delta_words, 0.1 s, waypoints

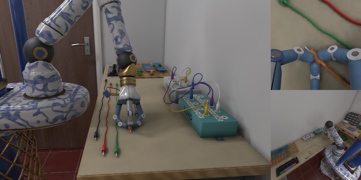R -19 360 679, 5 84 -54, -7 54 84, 9, tips 0 -12 130, 12 4 132, -12 5 132. Base. Camera 1215, 0 31 95, 100 0 0

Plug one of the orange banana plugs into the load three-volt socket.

R up 12 near 1 tipleft 1 close 9t500501500i491498495m507498496 B500499500
